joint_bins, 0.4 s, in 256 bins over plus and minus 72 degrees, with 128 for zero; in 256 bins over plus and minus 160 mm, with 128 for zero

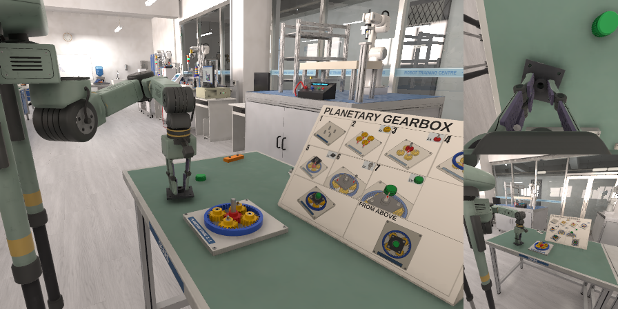R joints -50 101 83 144 78 91 -4, 485 -89 39, 0 10 -99, 100 -1 0, 24. Torso joints 618. Base. Camera 233 -858 354, 47 84 -27, 87 -49 0

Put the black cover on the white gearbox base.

133 135 113 120 111 133 124 34 128 128 128 128
